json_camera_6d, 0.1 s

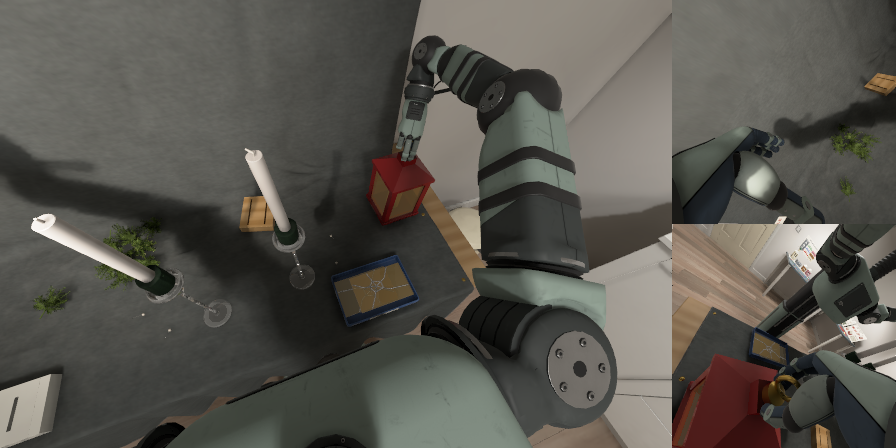R 182 -183 637, 0 52 85, -28 82 -50, 28, tips 13 19 104, 20 58 106, 6 60 105, -9 34 55. L -643 11 186, 0 51 86, 15 85 -51, 81, tips 13 10 103, 18 -89 104, 3 -90 105, -11 -90 102. Base. Head -20 59. Camera 686, 0 -51 -86
{"right": {"position": [0.182, -0.183, 0.637], "rotation": [0.960, 0.241, -0.144, -0.281, 0.819, -0.500], "gripper": 0.028, "thumb": [0.013, 0.019, 0.104], "index": [0.020, 0.058, 0.106], "middle": [0.006, 0.060, 0.105], "ring": [-0.009, 0.034, 0.055]}, "left": {"position": [-0.643, 0.011, 0.186], "rotation": [0.988, -0.131, 0.078, 0.153, 0.848, -0.508], "gripper": 0.081, "thumb": [0.013, 0.010, 0.103], "index": [0.018, -0.089, 0.104], "middle": [0.003, -0.090, 0.105], "ring": [-0.011, -0.090, 0.102]}, "base": [0.000, 0.000, 0.000], "head": [-0.348, 1.030]}

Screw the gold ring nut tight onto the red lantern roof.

{"right": {"position": [0.182, -0.183, 0.637], "rotation": [0.959, 0.242, -0.145, -0.282, 0.819, -0.499], "gripper": 0.008, "thumb": [0.013, 0.024, 0.104], "index": [0.020, 0.053, 0.105], "middle": [0.006, 0.054, 0.105], "ring": [-0.009, 0.034, 0.055]}, "left": {"position": [-0.643, 0.011, 0.186], "rotation": [0.988, -0.131, 0.078, 0.153, 0.848, -0.508], "gripper": 0.081, "thumb": [0.013, 0.010, 0.103], "index": [0.018, -0.089, 0.104], "middle": [0.003, -0.089, 0.105], "ring": [-0.011, -0.090, 0.102]}, "base": [0.000, 0.000, 0.000], "head": [-0.347, 1.030]}
